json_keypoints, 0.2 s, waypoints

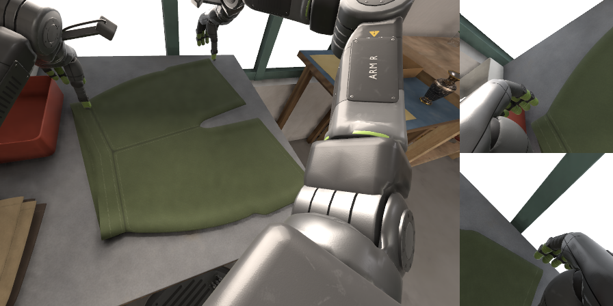R 628 -543 90, 0 0 -100, 96 -27 0, 79, tips 15 1 125, 21 94 126, 4 96 125, -12 97 122, -28 97 106. L 646 -152 78, 0 0 -100, -96 28 0, 81, tips 15 0 125, 21 -94 125, 4 -96 125, -12 -97 121, -27 -95 107. Base. Head -48 45. Camera 163 -64 423, 29 -53 -80, -73 -67 17
{"right": {"points": [628.7, -543.2, 210.0, 580.7, -529.8, 90.1, 675.8, -556.2, 89.8], "thumb": [15.4, 1.1, 125.0], "index": [20.8, 93.7, 125.5], "middle": [4.1, 96.0, 125.2], "ring": [-12.2, 96.6, 121.5], "little": [-27.7, 96.8, 106.2]}, "left": {"points": [646.1, -151.7, 197.9, 597.5, -137.3, 78.1, 693.9, -165.9, 77.7], "thumb": [15.2, 0.4, 124.9], "index": [20.8, -94.4, 125.5], "middle": [4.1, -95.8, 124.9], "ring": [-12.2, -96.7, 121.5], "little": [-27.3, -95.0, 106.9]}, "base": [0.0, 0.0, 0.000], "head": [-0.843, 0.785]}

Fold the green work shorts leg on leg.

{"right": {"points": [649.2, -549.9, 197.6, 602.5, -537.6, 77.8, 694.9, -561.9, 77.4], "thumb": [15.4, 1.5, 124.6], "index": [20.8, 93.2, 125.1], "middle": [4.1, 94.7, 125.2], "ring": [-12.2, 94.8, 121.6], "little": [-27.7, 96.6, 106.4]}, "left": {"points": [660.5, -154.7, 187.6, 613.5, -140.9, 67.7, 707.2, -168.8, 67.6], "thumb": [15.2, -4.1, 125.0], "index": [20.9, -91.9, 126.1], "middle": [4.1, -94.0, 125.4], "ring": [-12.2, -94.3, 121.5], "little": [-28.0, -94.8, 107.1]}, "base": [-0.1, 0.0, 0.000]}
